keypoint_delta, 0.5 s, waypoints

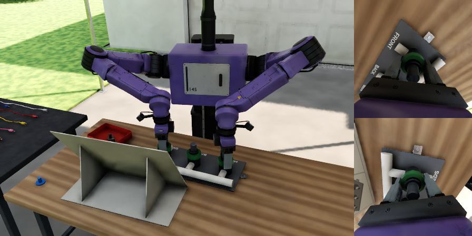R -95 742 1085, 0 100 1, 7 -1 100, 56. L 142 741 976, 0 100 0, 6 0 -100, 57. Base. Camera 799, -3 49 87, 100 6 0

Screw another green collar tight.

R501500500444499562554500438 L499501500437500556562500447 B500500500
